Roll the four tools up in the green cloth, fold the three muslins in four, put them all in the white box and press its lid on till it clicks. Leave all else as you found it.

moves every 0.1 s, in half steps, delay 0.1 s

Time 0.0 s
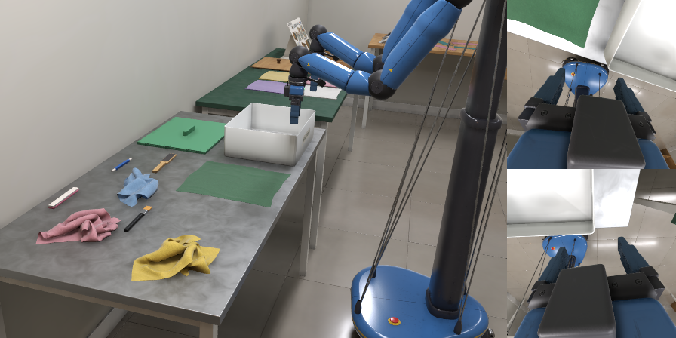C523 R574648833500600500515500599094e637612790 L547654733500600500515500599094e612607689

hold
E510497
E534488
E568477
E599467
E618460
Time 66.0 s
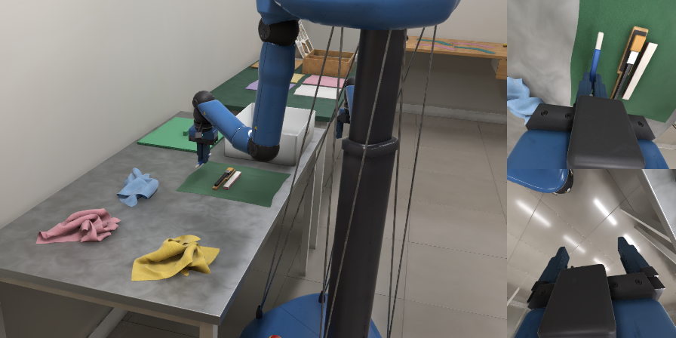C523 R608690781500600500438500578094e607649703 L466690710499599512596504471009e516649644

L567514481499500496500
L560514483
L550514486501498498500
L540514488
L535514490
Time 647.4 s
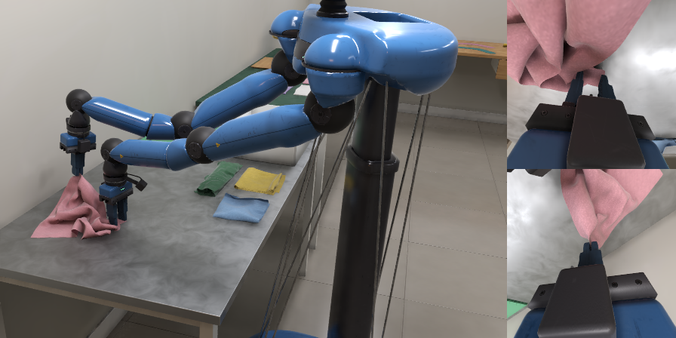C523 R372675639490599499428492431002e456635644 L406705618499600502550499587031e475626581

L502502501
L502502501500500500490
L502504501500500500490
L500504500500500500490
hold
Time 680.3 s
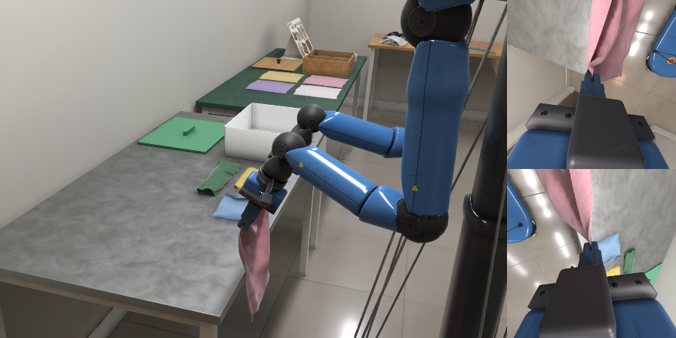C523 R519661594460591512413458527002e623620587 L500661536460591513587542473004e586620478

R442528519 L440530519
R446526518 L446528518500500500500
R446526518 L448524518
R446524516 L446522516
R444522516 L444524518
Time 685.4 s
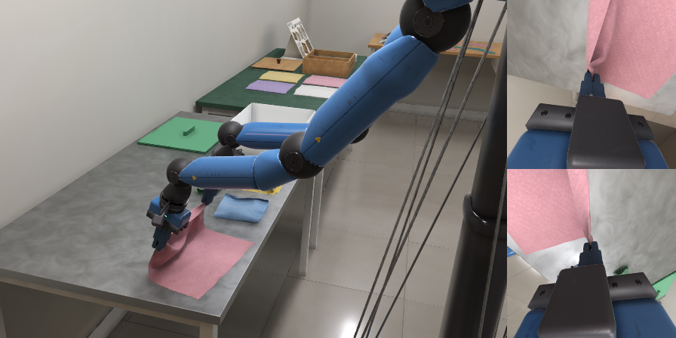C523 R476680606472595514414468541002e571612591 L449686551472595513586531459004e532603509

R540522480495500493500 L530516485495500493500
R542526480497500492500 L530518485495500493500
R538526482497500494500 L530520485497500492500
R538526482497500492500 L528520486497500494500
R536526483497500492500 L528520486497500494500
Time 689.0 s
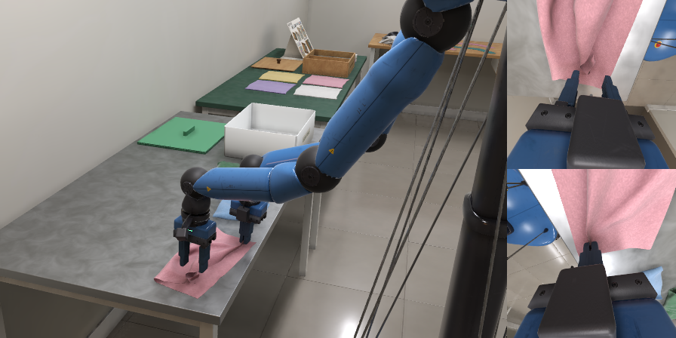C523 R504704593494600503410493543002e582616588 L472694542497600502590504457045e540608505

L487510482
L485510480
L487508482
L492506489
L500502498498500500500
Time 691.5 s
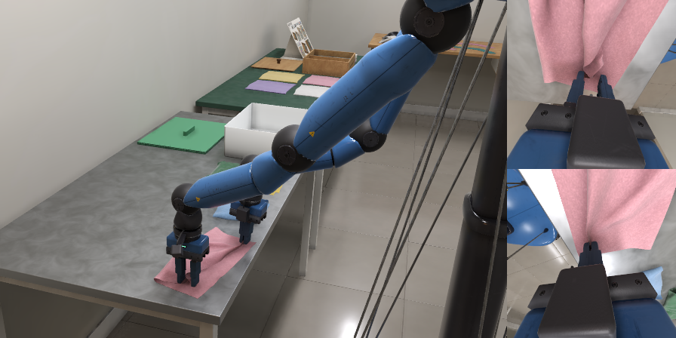C523 R504704593494600503410493543002e582616588 L469703539500600500594500465022e528599509

L500500500
L500500500500500500493
hold
hold
L502498500500500500495
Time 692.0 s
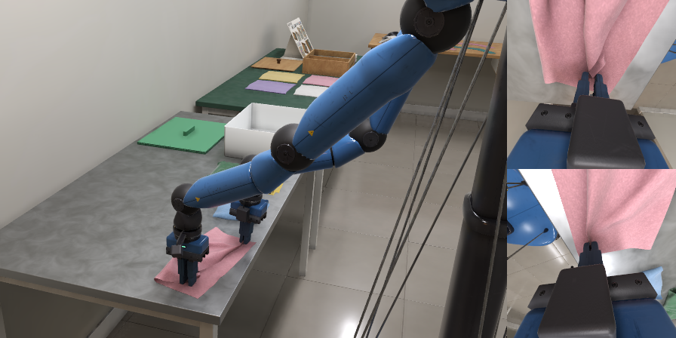C523 R504704593494600503410493543002e582616588 L469704539500600500594500465013e527599510

hold
hold
L500500500
L500500500500500500495
hold
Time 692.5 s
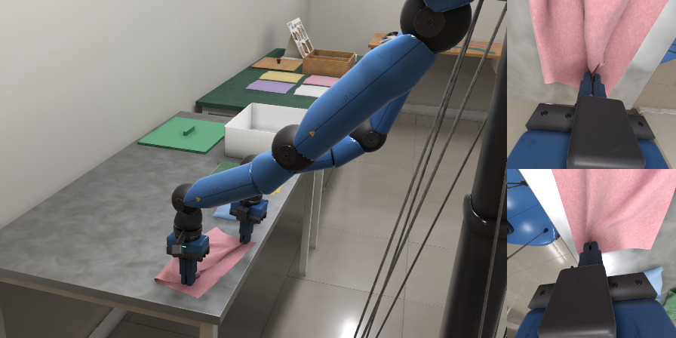C523 R504704593494600503410493543002e582616588 L469703539500600500594500465003e528599509

hold
hold
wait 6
L501490496500502502500
L503480492501504504500
L502476488501504506500
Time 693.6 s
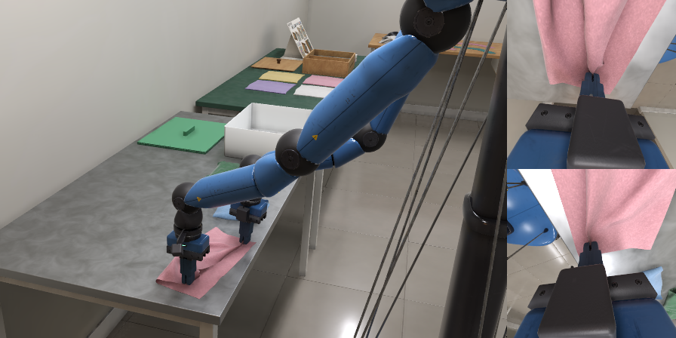C523 R504704593494600503410493543002e582616588 L469702539499600500593501464002e530601508

L502474486501506506500
L499476482503508506500
L497478476503508506500
L497482478
L497488482500504502500
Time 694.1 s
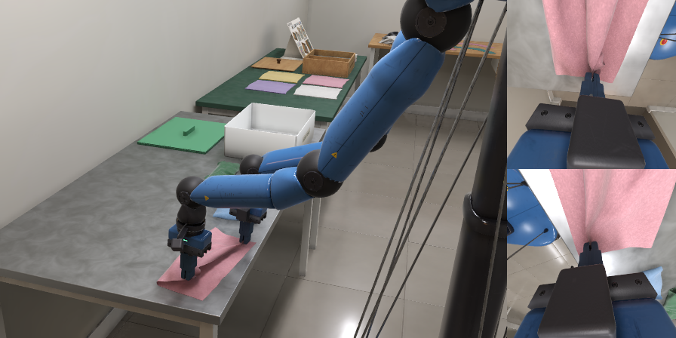C523 R504704593493600503410493543002e582616588 L469696534494600503591506459002e540609501

L497494490
hold
L498498498
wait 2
L499500494
L499500492
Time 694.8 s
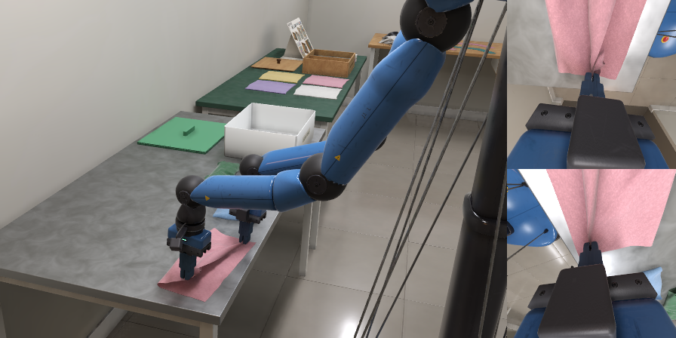C523 R503703593493600503410493543002e582616588 L469694532494600503590507457002e542611500

L501500490
L500500488
L500502486500498500500
L498502486
L498500486498498502500
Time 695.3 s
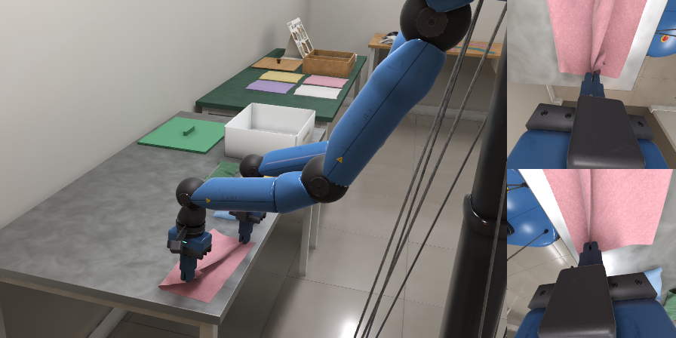C523 R503703593493600502410493543002e582616588 L469695530494600504590507458002e543611499

L498500486
L498500486
L498500488498498500500
R500500500500500500500 L500500500500500500500
L496498503
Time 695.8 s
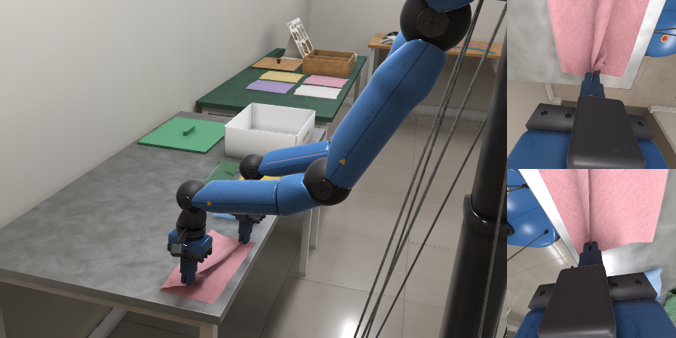C523 R503703592493600502410492543002e582616588 L470695528494600504591507458002e544612497

hold
hold
hold
hold
R497488507504498499500 L494492501497496505500
R487474510507496503500 L493484507497494508500
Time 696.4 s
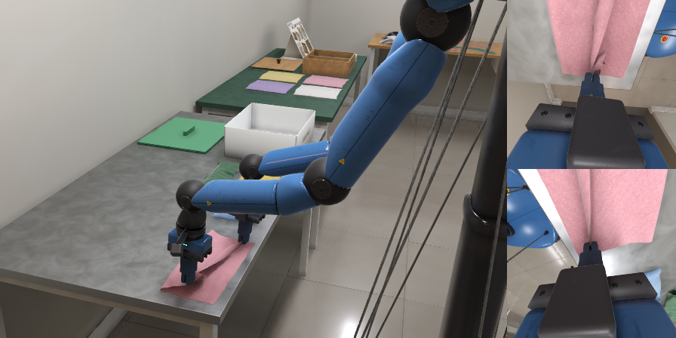C523 R503703592492600502410492543002e582616588 L470695529494600504591507458002e544612498

R482466513507496505500 L494480513499496510500
R478462513507496505500 L494480515501496510500
R474460514505498505500 L490480512501496508500
R468462515505498505500 L485480510503498508500
R464464515505498507500 L481480511503498508500
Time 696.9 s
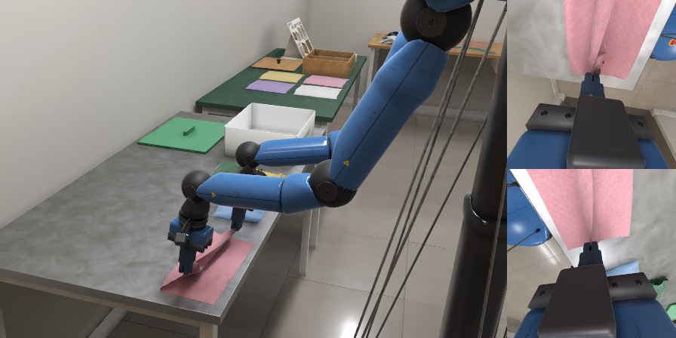C523 R496693595487599506409486539002e582616588 L467690532485599504591515462002e547613498

R462464516503498508500 L477480511503498508500
R462464518503500506500 L473478512503500508500
R462464520503500506500 L475478512503500506500
R466468517503498506500 L477482509503500506500
R470472515503498506500 L479484509503500506500
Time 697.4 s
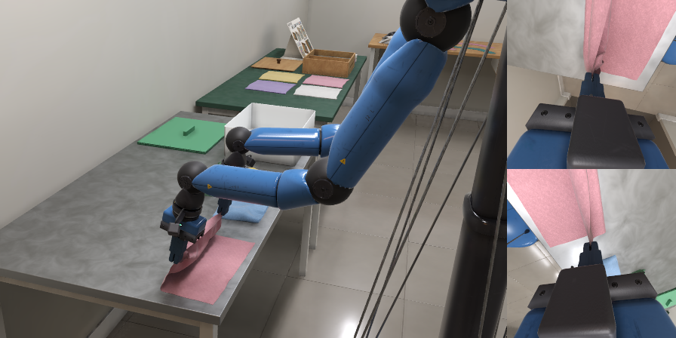C523 R486683600481598509410479537002e576614589 L461684535479598507590522463002e545612499

R479482511503500504500 L483488507
R487488508 L490492503500498502500
R492494503500500502500 L496496501
hold
R502500502
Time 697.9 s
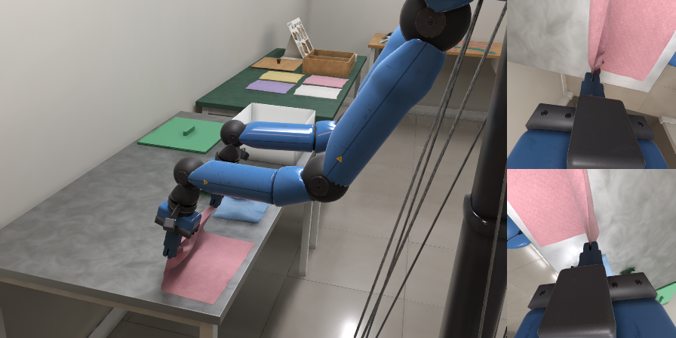C523 R481680602478597510410476537002e573613590 L457682536477597508590524464002e543611500

hold
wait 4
R502498502
hold
hold
R500500500
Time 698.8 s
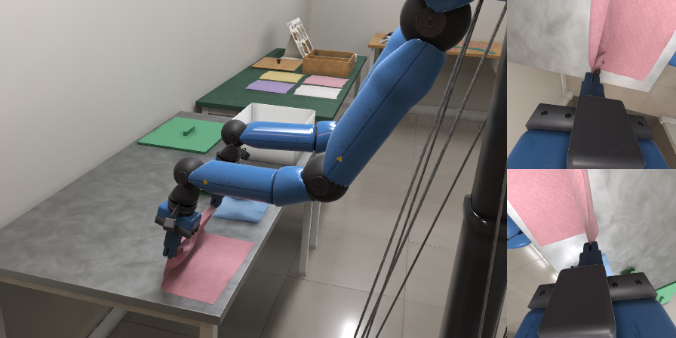C523 R482679602478597510410476537002e574613590 L458682536477597508590524464002e543611500

hold
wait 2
R484506504501500504500 L490506503501500504500
R467512511501498508500 L479514509503500508500
R456520515503498510500 L472522514505500509500
R450526515504498512500 L470528516506500511500
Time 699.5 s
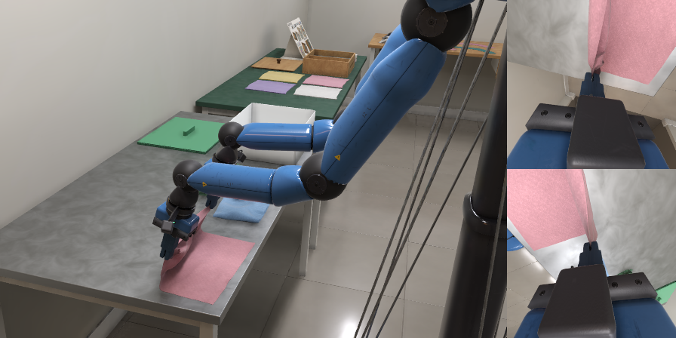C523 R477682604475596510411473536002e571612590 L455684538473596509589528464002e542610500

R451534513504498514500 L472532514506500511500
R459536510506498513500 L473532512506498513500
R469536509506498513500 L479530509506498511500
R477534507504496512510 L483526509505498509510
R488520504503498506508 L491516505503498506508
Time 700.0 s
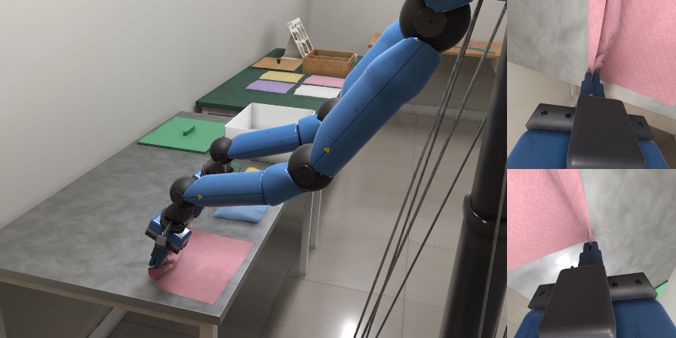C523 R465691607464592514414461533002e561606592 L447693541464592513586539467002e536607503

hold
R502500498500500502500
hold
hold
R500498500500500500511 L502498500500500500510
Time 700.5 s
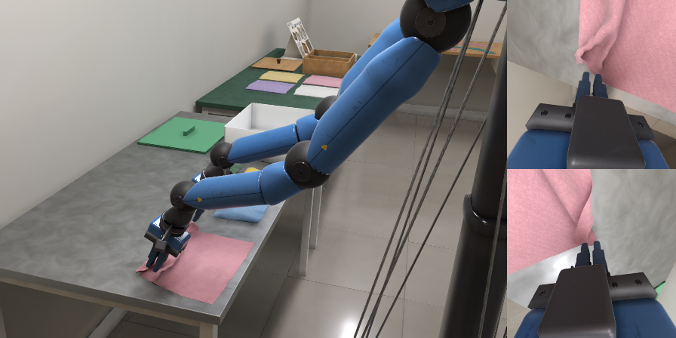C523 R465693607462591514414459532010e559605592 L446694541462591514586540468010e534606504

hold
L500500500
hold
hold
hold
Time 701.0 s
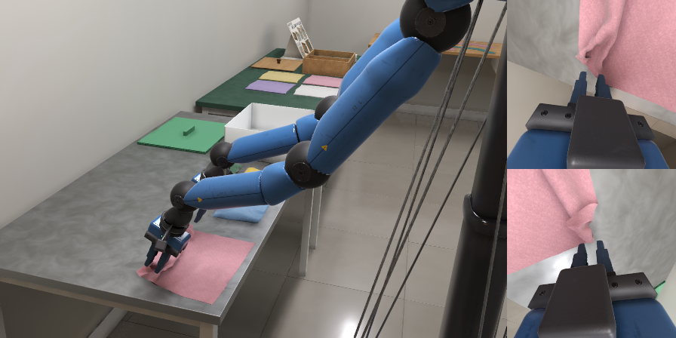C523 R464693607462591514414459532021e559605592 L446694541462592514586540468020e534606504

R500500500500500500510 L500500500500500502511
hold
hold
hold
R519476493497500494500 L515474492499500494500
R538454484494500489500 L532452483496500488500
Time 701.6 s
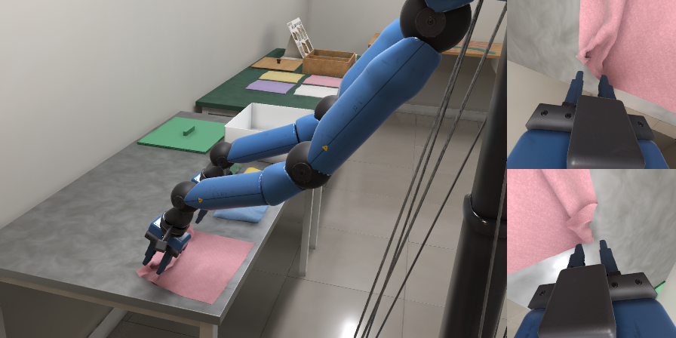C523 R464693607462591514414459532031e558605592 L446694541461591514585541468031e535606504

R553460476494500487500 L545460477496500484500
R561480475493500483500 L551480474493500483500
R571502471493498481500 L558500471493500481500
R577518471493498479500 L564516470493500479500
R581530470493500477500 L568528468491500477500
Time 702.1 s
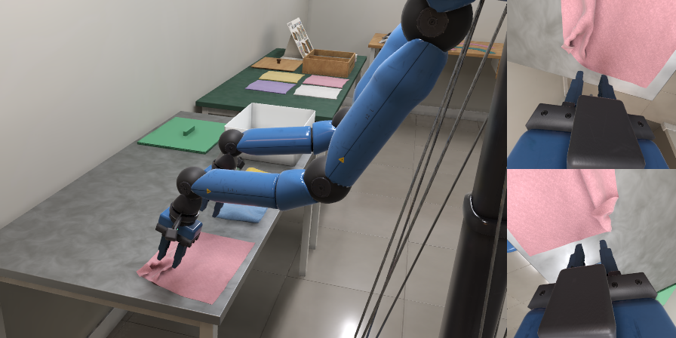C523 R479686602475596509410473533031e571612590 L459687535475596510590527466031e545612499

R582532468491500477500 L570530468491498477500
R580532468491500479500 L566528468493498479500
R569530474493500483500 L561526473493500481500
R552522480496498486500 L546520481494500487500
R535514489497498490500 L531514487497500492500
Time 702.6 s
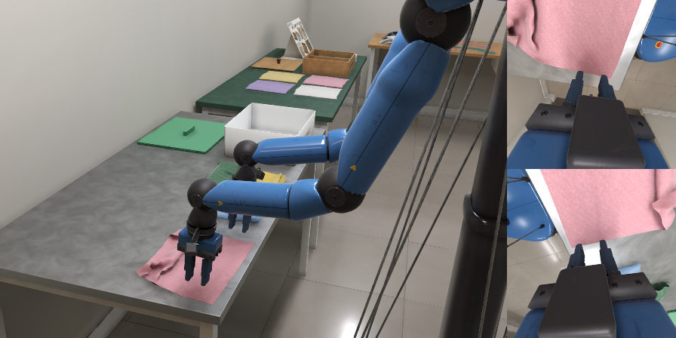C523 R500695594494600502406494534031e581616588 L477695527495600502594506466031e551615495

R516508496 L513506494499500496500
hold
hold
hold
R500508500500502498500 L500510500
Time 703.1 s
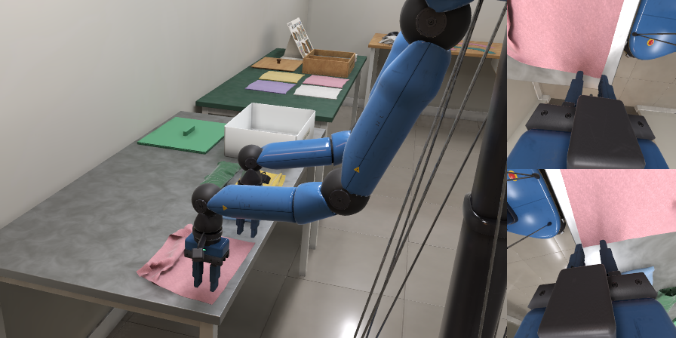C523 R505697592498600501406498534031e583617588 L481697525498600501594502466031e553616495

R500518500 L500520500498500498500
R498526502 L498528500
R496530503500502498500 L498530500500502498500
R498526502 L500526500
R500518502 L500518500
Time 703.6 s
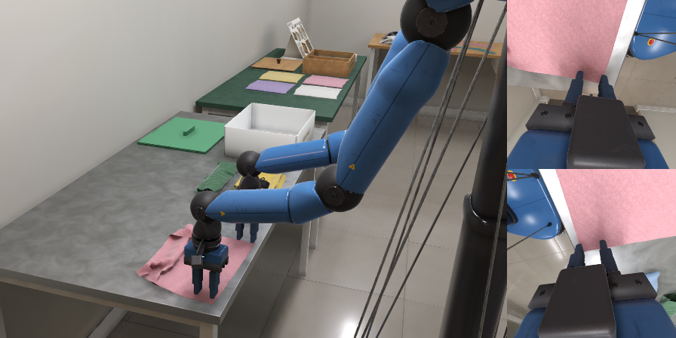C523 R505702592500600500406500535031e580615588 L481703525500600500594500465031e549614496

R500508500 L500508500498500500500
hold
L502498500500500500500
hold
L500500500
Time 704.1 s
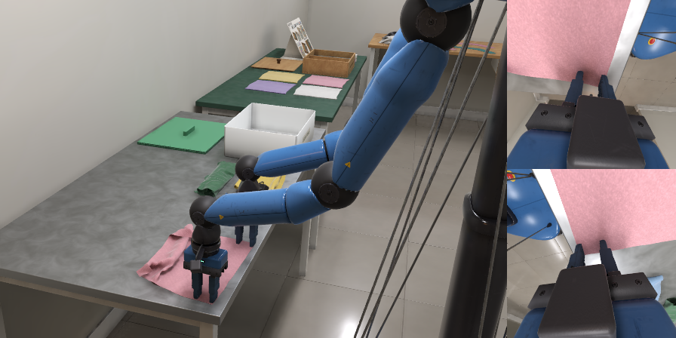C523 R505705592500600500406500535031e578615588 L481705526500600499594500465031e548614497

R500502500 L500502500
R500504500 L500504500
R500506500 L500504500
R502506500498500498490 L500506500500500500490
R502508500500500498490 L500506500500500500490
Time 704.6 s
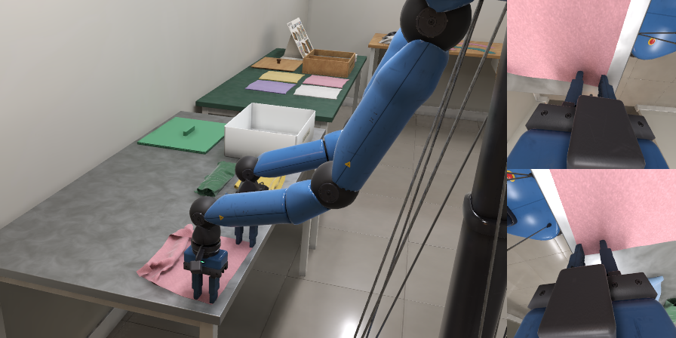C523 R505705592500600500406500535031e578615588 L481705526500600500594500465031e547613497

R502506500500500500490 L500506500500500500490
hold
hold
R500506502500500498490 L502506500500500500490
R500506502500500498490 L502504498500500500490
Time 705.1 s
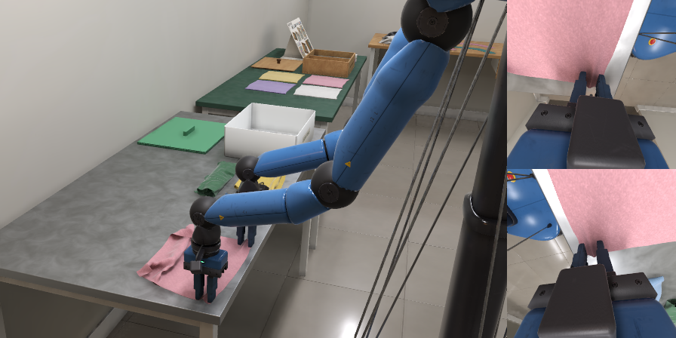C523 R505705592500600500406500535022e578615589 L481705526500600500594500465021e547613497

R502506500500500500494 L500506498500500498494
R502506500500500500494 L500506500500500498494
L500506500500500500494
hold
L502504500
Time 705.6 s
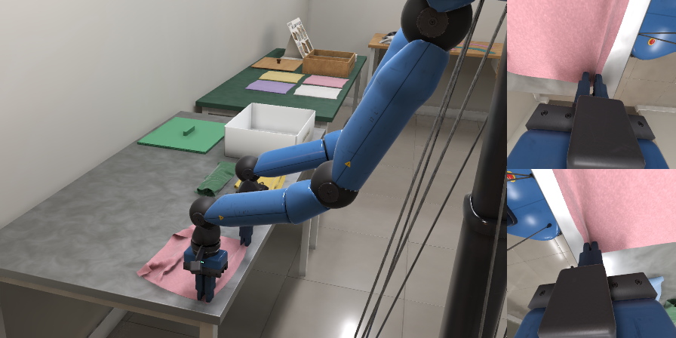C523 R504705593500600500406500535003e577615589 L481705525500600500594500465008e547613497

hold
hold
L500506500
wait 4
L502504500
hold
hold
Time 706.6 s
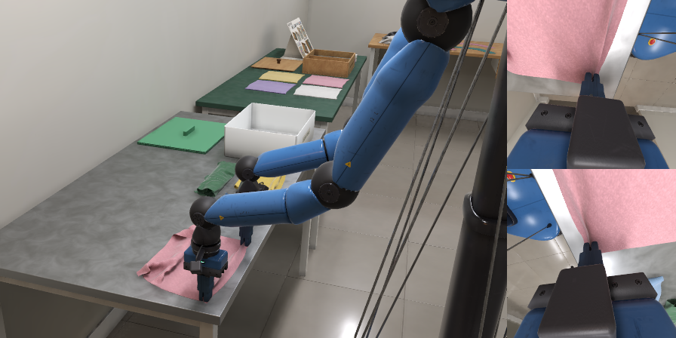C523 R504705593500600500406500535003e577615589 L481705526500600500594500465002e547613497

L500506500
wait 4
L502504500
hold
hold
L500506500
hold
hold
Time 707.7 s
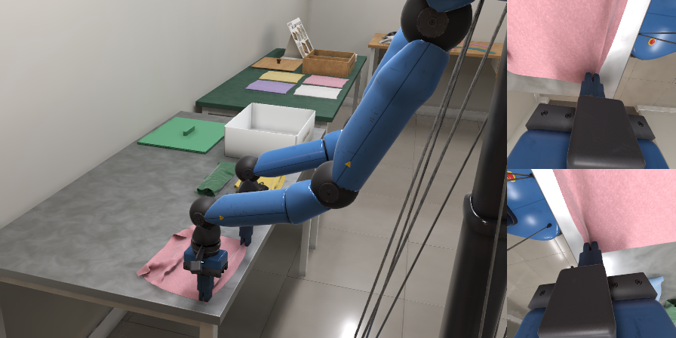C523 R504705593500600500406500535003e578615589 L481705526500600500594500465002e547613497

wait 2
L502504500
hold
R502508500
L500506500
R502506500
hold
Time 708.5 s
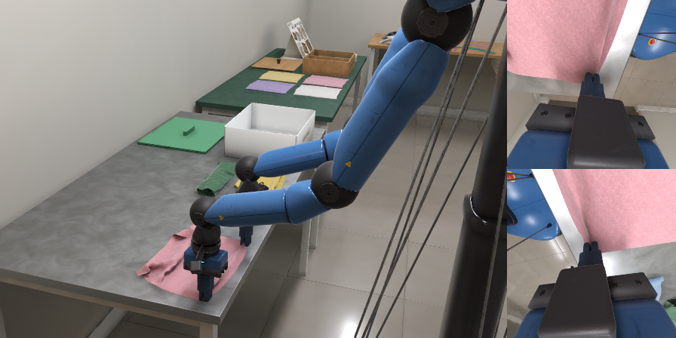C523 R504705593500600500406500535003e577615589 L481705526500600500594500465002e547613497

R502506500
hold
hold
L500504500
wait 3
L500506500
hold
hold
L500504500
R502508500
hold
hold
R502496500500500500500 L500494500500500502500
R500484500500498502500 L498482502
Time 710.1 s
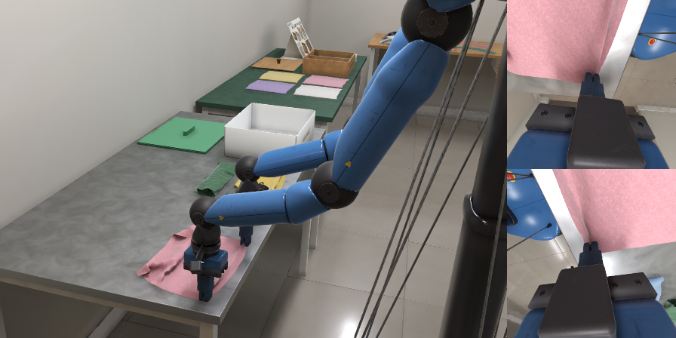C523 R504705593500600500406500535003e577615589 L481705526500600500594500465002e547613497

R496468501503498506500 L499468504503498504500
R496458501503498508500 L499456506503498508500
R498450500503498508500 L501450506503498510500
R498446502503498508500 L499446506503498510500
R498444502503498510500 L499444506503498510500
